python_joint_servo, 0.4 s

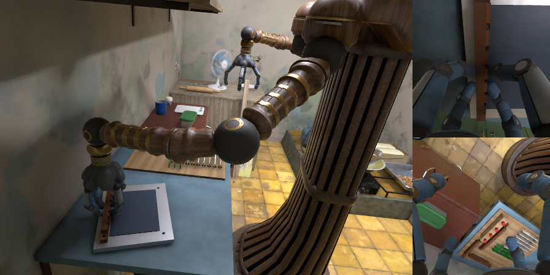R joints 98 83 -86 146 90 -98 -42, 372 -412 298, 0 0 -100, 0 100 0, 157, tips 0 -89 179, 89 0 179, 0 88 179, -88 0 179. L joints 65 68 -94 77 70 -82 86, 692 537 47, -2 0 -100, -31 -95 1, 30, tips 0 26 178, 24 0 178, 0 -24 178, -25 1 178. Torso joints 456. Base. Camera 262 1150 665, 17 -89 -43, -97 -22 8
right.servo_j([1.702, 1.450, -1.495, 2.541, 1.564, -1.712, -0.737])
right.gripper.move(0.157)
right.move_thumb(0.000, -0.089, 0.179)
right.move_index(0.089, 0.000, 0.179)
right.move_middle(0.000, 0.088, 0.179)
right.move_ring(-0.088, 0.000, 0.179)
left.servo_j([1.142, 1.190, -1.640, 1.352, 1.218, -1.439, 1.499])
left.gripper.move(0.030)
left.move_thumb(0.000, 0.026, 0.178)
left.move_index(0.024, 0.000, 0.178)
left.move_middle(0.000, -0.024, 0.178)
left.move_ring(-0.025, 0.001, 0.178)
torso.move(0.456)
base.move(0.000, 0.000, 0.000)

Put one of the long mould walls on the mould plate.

right.gripper.move(0.158)
right.move_thumb(0.000, -0.089, 0.180)
left.servo_j([1.141, 1.188, -1.641, 1.349, 1.216, -1.437, 1.498])
left.gripper.move(0.015)
left.move_thumb(0.000, 0.021, 0.176)
left.move_index(0.019, 0.005, 0.176)
left.move_middle(-0.004, -0.019, 0.176)
left.move_ring(-0.018, -0.003, 0.174)
